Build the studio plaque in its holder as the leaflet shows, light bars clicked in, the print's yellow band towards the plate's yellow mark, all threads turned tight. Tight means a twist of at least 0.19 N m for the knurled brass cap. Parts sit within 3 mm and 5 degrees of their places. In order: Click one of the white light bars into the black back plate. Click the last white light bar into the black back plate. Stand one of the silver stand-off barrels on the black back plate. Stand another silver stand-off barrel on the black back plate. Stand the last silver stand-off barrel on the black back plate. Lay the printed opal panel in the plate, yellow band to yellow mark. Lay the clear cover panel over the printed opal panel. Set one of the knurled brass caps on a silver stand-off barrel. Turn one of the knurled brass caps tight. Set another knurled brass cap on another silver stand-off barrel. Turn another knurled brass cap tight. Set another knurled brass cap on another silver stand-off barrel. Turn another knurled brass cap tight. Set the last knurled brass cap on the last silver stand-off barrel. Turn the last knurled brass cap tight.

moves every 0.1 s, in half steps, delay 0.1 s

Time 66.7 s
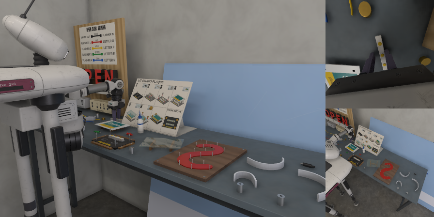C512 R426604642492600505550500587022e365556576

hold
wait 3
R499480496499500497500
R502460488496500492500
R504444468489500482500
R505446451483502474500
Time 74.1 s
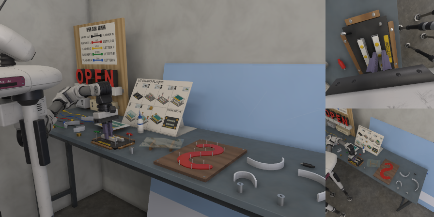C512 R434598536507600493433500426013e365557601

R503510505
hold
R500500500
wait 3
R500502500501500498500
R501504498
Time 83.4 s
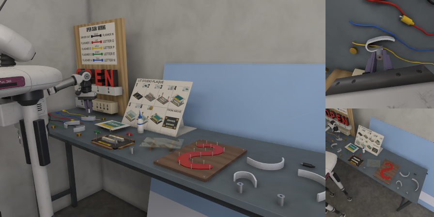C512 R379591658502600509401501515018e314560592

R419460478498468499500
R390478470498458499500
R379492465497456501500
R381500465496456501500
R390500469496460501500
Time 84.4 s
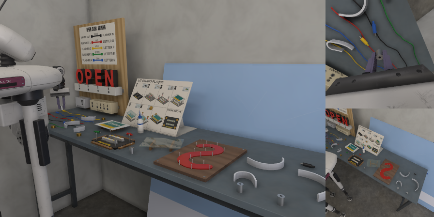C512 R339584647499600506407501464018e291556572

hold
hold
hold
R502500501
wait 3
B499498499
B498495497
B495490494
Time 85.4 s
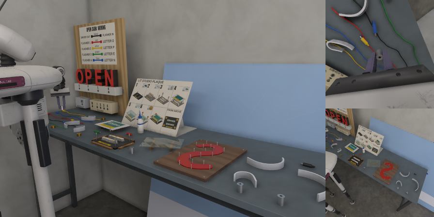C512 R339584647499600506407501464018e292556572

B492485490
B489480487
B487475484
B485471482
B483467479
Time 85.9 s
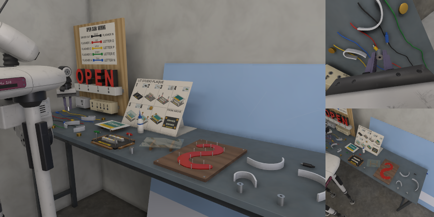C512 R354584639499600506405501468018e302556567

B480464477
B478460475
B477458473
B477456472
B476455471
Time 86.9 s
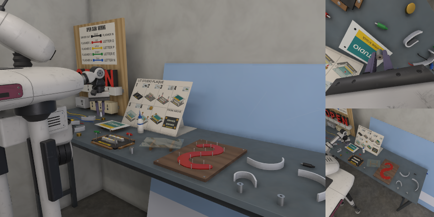C512 R416584593500600506401501487018e350556533

B478461475
B480464477
B483467479
B485471481
B487476484
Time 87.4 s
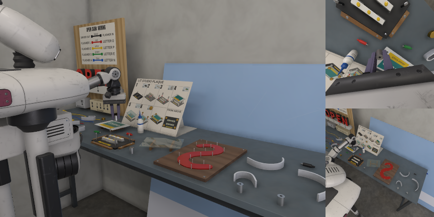C512 R440584569501600506400501495018e370556514

B489480487
B492485491
B495490494
hold
hold
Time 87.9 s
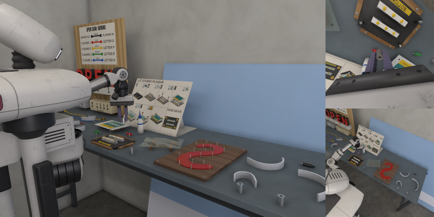C512 R450584558501600506400501499018e380556504

hold
R482500503502494501500
R463498505504486501500
R438496509506478500500
R427498512506474500500
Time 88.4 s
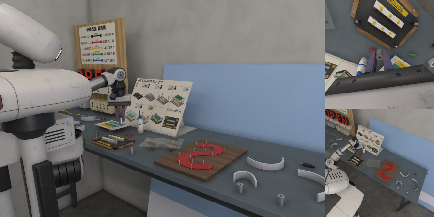C512 R445583559500600508400501492018e377556503

R429508511506476502500
R443520509506480502500
R465530505504488501500
R483532501
R496522499
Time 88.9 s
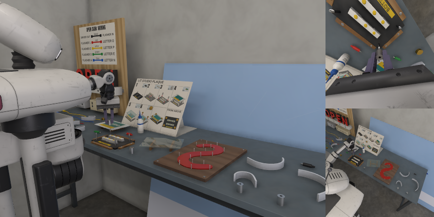C512 R432587561498599512403501476018e367557497

R500508500
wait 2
R501502503
R503506503
R504508506501498503500
R505510504
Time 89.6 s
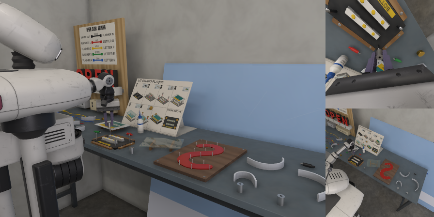C512 R431590561498599512403501476018e367559497

R503510503500500500500
R500512500
R500512500
R500512500
R500512500
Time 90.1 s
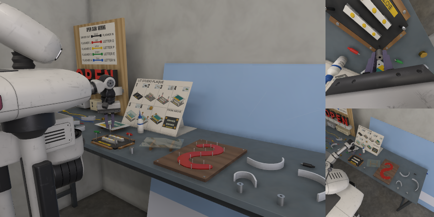C512 R432593562497599513403500476018e367560497

R500512500
R500512500
R500512500
R500512500
R500512500
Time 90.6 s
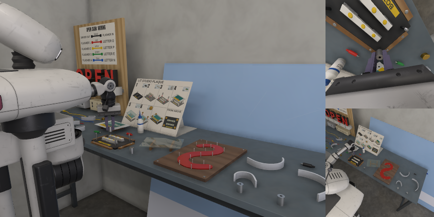C512 R432596562497599513403500476018e366562497

R500512500
R500512500
R500512500
R500512500
R500512500
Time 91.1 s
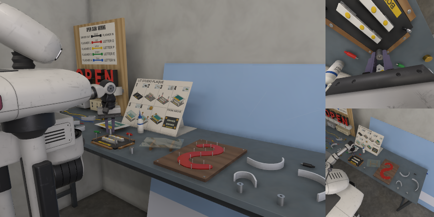C512 R432599562497599513403500476018e366563497

R500510500
R500508500
R500506500
hold
hold
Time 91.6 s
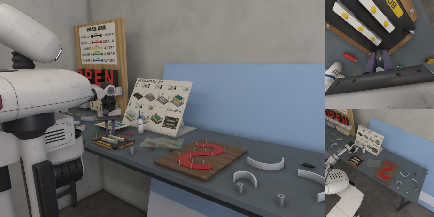C512 R432601562497599513403500476018e365564497

R500500500500500500510
R500500500500500500509
hold
hold
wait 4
R500476500
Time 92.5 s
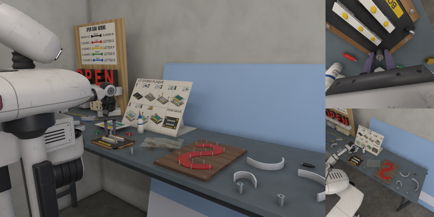C512 R432601562497599513403500476027e365564497

R501448498500500500515
R510422489
R523418474500498500500
R551438445500496500500
R575468419498494499500
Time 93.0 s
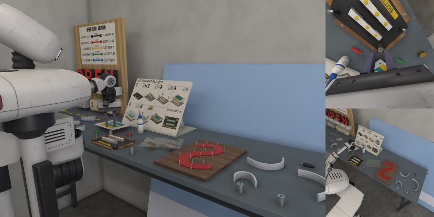C512 R434588559497599513403501475027e368557497

R588490403496492499500
R592498399496492499500
R594500398496492499500
R594500398496492499500
R594500398496492499500
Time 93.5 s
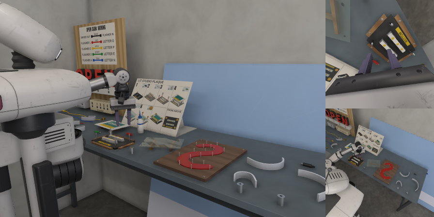C512 R452583539497599511405501470042e375551499

R594500398496492499500
R594500398496492499500
R594500398496492499500e579480523
R594500398497492497500e589492529
R594502398497494497500e597494525
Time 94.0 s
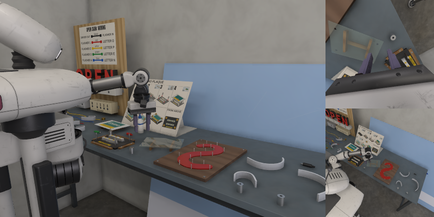C512 R478583510497600509407500462042e391544504

R594500398499494497500e607502526
R594500398498492499500e615496516
R594498400496492499500e622506512
R592500399496492499500e621502502
R594500400497492497500e621496489
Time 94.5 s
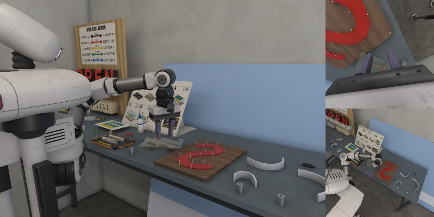C512 R502583484497600507410501456042e419543509

R594498400499492497500e626504482
R594498398497494497500e627508472
R594500398497494497500e621498459
R594498400499492497500e615498449
R594498400499492497500e619516446
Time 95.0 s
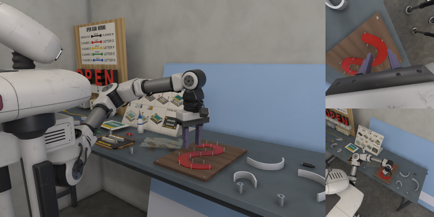C512 R526583458498600504413501451042e451543503

R594500400497492497500e613518436
R594500400497492497500
R594498400497492497500
R595498401497494497500
R597500401499494497500
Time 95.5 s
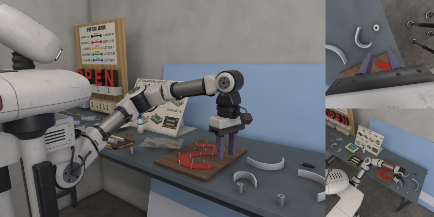C512 R546582435499600502417500445042e479545485

R595500403499492497500
R589504409497492497500
R579514420497494497500
R557532443499496497500
R536548466
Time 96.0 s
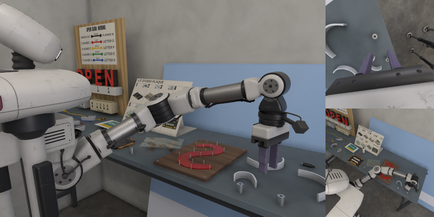C512 R571583408499600500421499439042e498548457

R519554487
R509550499
R502532501499500497500
hold
hold
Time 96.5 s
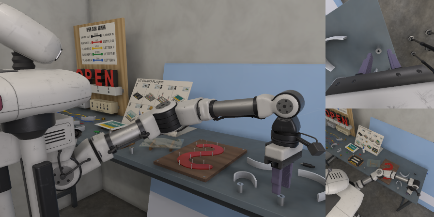C512 R576595403500600500421500439042e501554454

hold
hold
R503518503
R507534504
R507544504
R504538501
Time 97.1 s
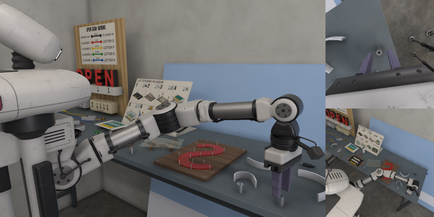C512 R576598404501600500421500438042e502555455

R500524500
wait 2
R500500500500500500460
R500500500500500500460
R500500500500500500460
hold
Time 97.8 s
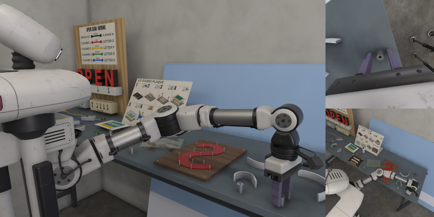C512 R577604404501600500421501438042e502557456

R500500500500500500464
hold
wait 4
R499500497
hold
hold
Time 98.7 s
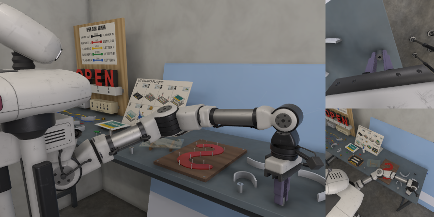C512 R576604404501600500421501438018e502557456

hold
R500478500
R499450502
R497422501
R492410506500496500500
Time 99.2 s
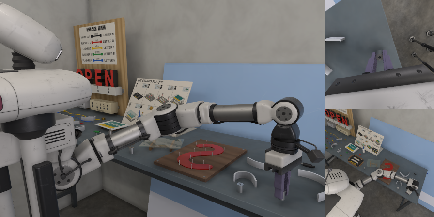C512 R576599404501600500421500438018e502556455

R471416524500484500500
R447434546500472500500
R425464568502460501500
R409488580499450502500
R400502587499446504500e426492619
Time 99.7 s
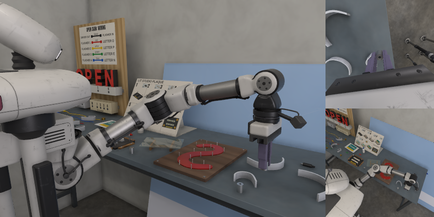C512 R565581414502600500436501423018e494545463

R399502589499444502500e422502611
R400502587499444502500
R400502587499446502500e403494590
R398502587499446502500e407512585
R400504587499446502500e403518580
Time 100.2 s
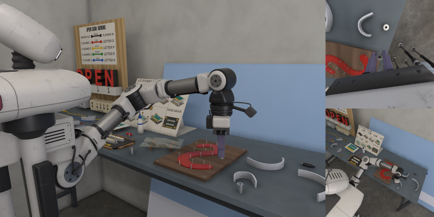C512 R540581436502600500479500402018e472543490

R400504587499444502500e392508568
R400502587499444502500
R400502587499444502500
R400502587499446502500
R400502587499446502500
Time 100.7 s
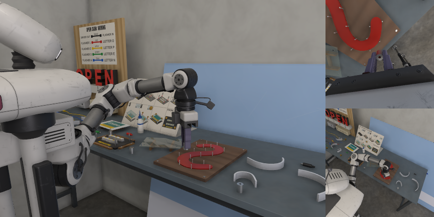C512 R515582458502600500527500404018e444545506

R400502587499446502500
R400502587499444502500e370514510
R400502587499444502500
R400502587499446502500
R400502587499446502500e371504471
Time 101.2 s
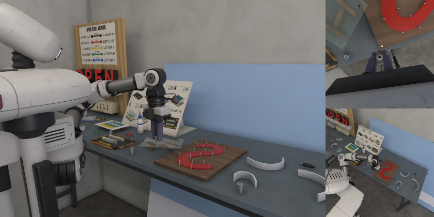C512 R490582480501600500568499427018e410547510

R403502586499446502500e376500462
R403500586499446502500e390504458
R403500586500446500500e398514458
R400502587500446500500e407518455
R403500586502446501500e418514454
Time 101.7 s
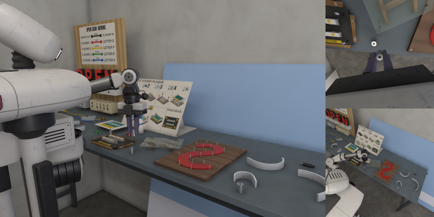C512 R466582502501600499594499466018e380549502

R406502583501448503500
R420510571499454502500
R438522555500464500500
R462534534502480501500
R482540517502492501500
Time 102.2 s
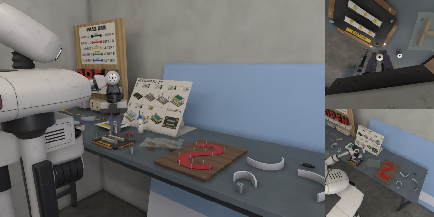C512 R445585520501600500600499504018e364553492

R496528505
hold
R500500500500500500500
R500500500
hold
R502502501
R504506499502500501500
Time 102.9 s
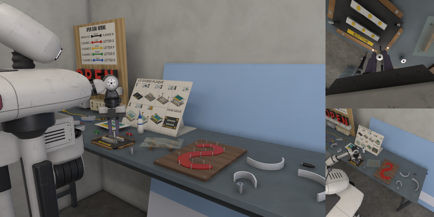C512 R444590522501600500600499506018e361556491

R504508499
R502510501
R500512500
R500512500
R500512500
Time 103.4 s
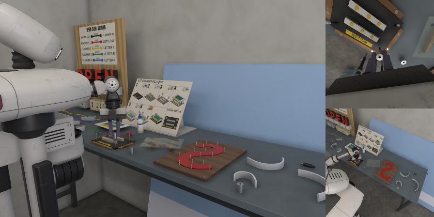C512 R445592522500600501600500506018e362556491

R500512500
R500512500
R500512500
R500512500
R500512500
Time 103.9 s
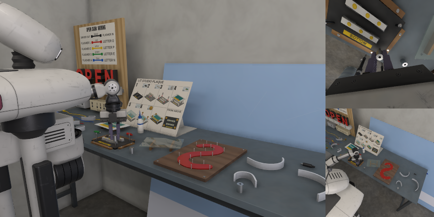C512 R445595522500600501600500506018e361558491

R500512500
R500512500
R500512500
R500512500
R500512500
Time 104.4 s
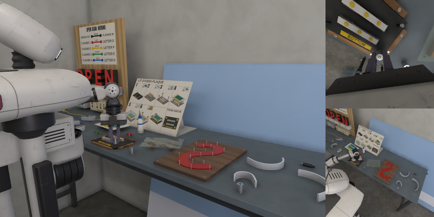C512 R445598522500600501600500506018e361559492

R500512500
R500510500
R500508500
R500506500
hold
